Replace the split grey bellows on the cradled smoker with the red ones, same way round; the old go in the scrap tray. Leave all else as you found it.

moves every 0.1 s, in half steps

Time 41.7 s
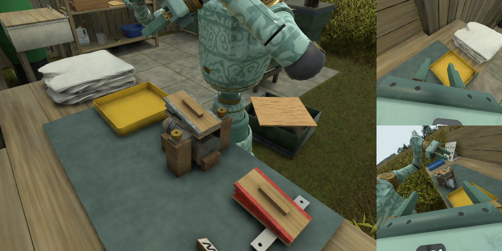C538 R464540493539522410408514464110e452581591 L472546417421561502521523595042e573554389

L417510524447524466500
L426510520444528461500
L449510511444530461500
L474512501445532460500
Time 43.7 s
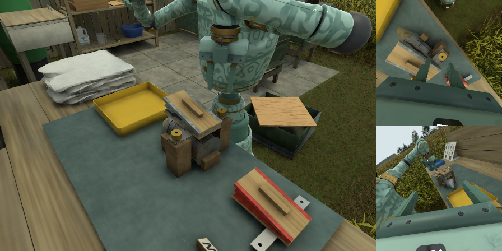C538 R464540493539522410408514464110e452581591 L525576391500600496595499468042e595538392

L523520494512508499500
L509508499504504499500
L503500500
hold
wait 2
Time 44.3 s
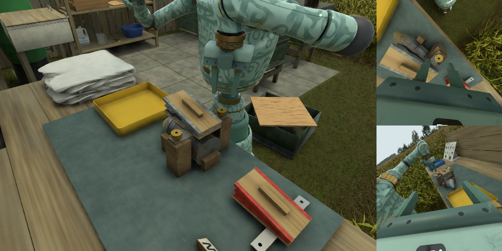C538 R463541493539522410408514464110e452581591 L527578391500600500594500465042e598540393

L499518496501484502500
L498536494503470500500
L498548494502468499500
L498552497500474500500
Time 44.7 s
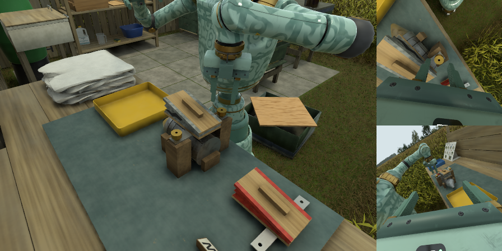C538 R464541493539522410408514464110e452581591 L527585389500600501598500481042e599541393

L500546500500484500500
L501536502
L500522500
L500508500
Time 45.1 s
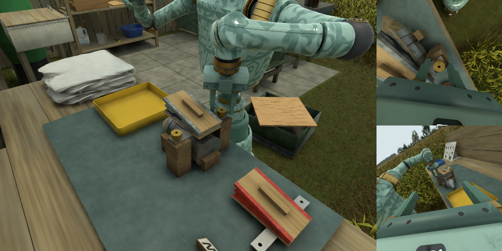C538 R464541493539522410408514464110e452581591 L527593389501600501599500488042e599542393

hold
hold
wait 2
L500500500500500500474
hold
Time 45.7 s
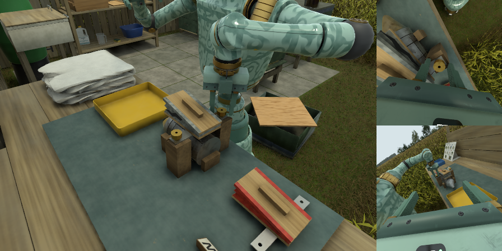C538 R463541493539522410408514464110e452581591 L527593389500600501599500488034e599542393

L501500502
hold
L501500502500498500500
L500500500500490500500
L500500500500476500500
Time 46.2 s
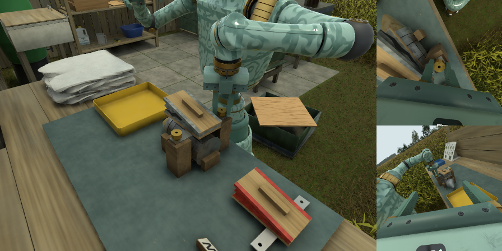C538 R464541493539522410408514464110e452581591 L527593389500600501600500491026e599542393

L500500500500440500500
L501500502500404500500
L501500502500390500500
L500500500502388499500
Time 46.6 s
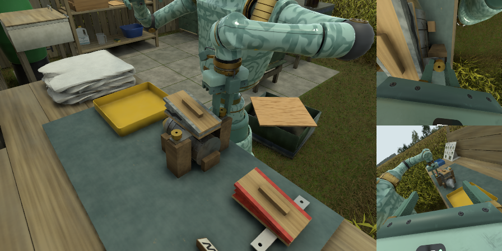C538 R463541493539522410408514464110e452581591 L527593389500600500587500549026e600543393

L501500502502386499500
L501500502502386499500
L501500502503386500500
L501500502503384500500
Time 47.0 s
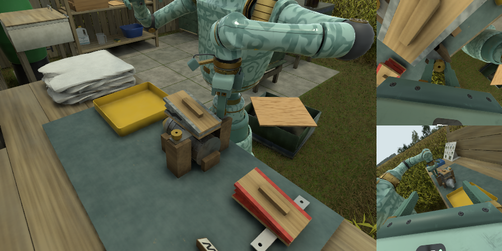C538 R463541493539522410408514464110e452581591 L527593389500600500521500598026e600543393

L501500502503386500500
L501500502504386499500
L501500502504384499500
L501500502504386499500
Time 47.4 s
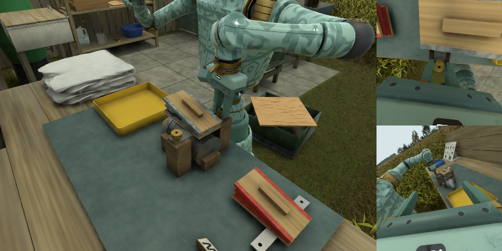C538 R463541493539522410408514464110e452581591 L527593389500600500440500580026e600543393

L501500502503386500500
L501500502502384499500
L501500502503386500500
L501500502503386500500
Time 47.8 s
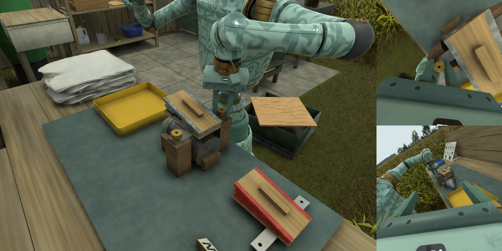C538 R463541493539522410408514464110e452581591 L527593389500600500400500508026e600542393

L501500502503386500500
L501500502503386500500
L501500502503386500500
L501500502502386499500
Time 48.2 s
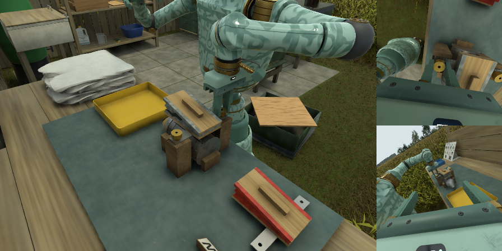C538 R463541493539522410408514464110e452581591 L527593389500600500428500431026e600542393

L501500502503386498500
L501500502504386499500
L501500502503386500500
L501500502502392499500
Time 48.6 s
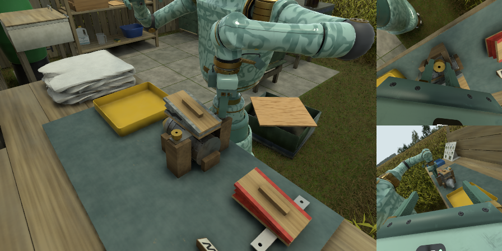C538 R463541493539522410408514464110e452581591 L527593389500600500504500400026e600542393

L500500500502432499500
L501500502503474500500
hold
hold
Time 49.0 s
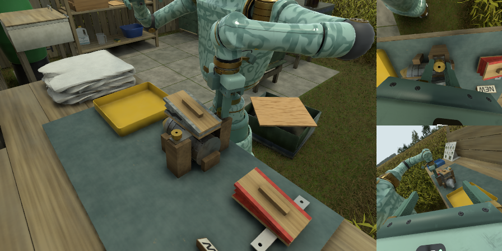C538 R463541493539522410408514464110e452581591 L527593389500600500534500406026e600542393

L500500500502550499511
L500500500500600500500
L498500501501620502500
L501498502500620500500
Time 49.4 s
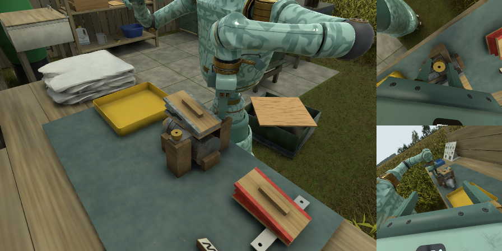C538 R463541493539522410408514464110e452581591 L526593389500600501477501403037e599542393

L501498502498620501500
L500498500498620501500
L500500500498620501500
L500500500498620501500
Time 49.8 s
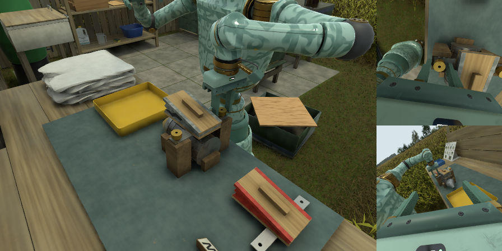C538 R464541493539522410408514464110e452581591 L526593389500600501410500457037e599542393

L501500502498620501500
L500500500498620501500
L500498500498620501500
L500500500498620501500
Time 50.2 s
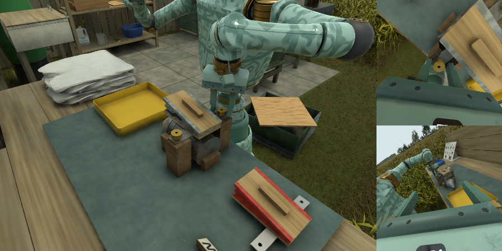C538 R464541493539522410408514464110e452581591 L526594390500600501410500543037e599542393

L501500502498620501500
L503500500498620501500
L502498499498620501500
L500498500498620501500
